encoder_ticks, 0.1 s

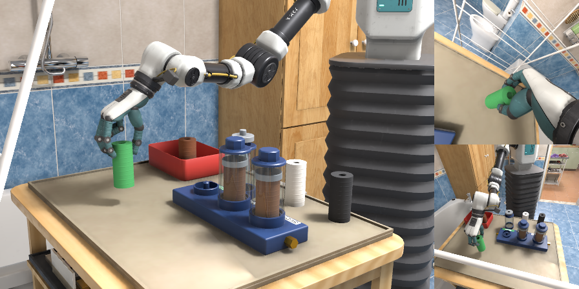R joints 31 27 64 4 -65 31, 563 -520 938, 0 0 -100, 77 -64 1, 35, tips 16 19 124, 24 69 125, 5 70 125, -10 42 57, -22 41 52. Torso joints 447. Base. Camera 1510 112 1244, -89 -38 -25, -39 92 0
2405,2353,2776,2095,1310,2404,35,16,19,124,24,69,125,5,70,125,-10,42,57,-22,41,52,447,0,0,2048

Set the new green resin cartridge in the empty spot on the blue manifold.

2336,2324,2941,2064,1207,2448,20,20,61,108,21,49,118,5,48,116,-10,43,56,-22,42,51,447,0,0,2048
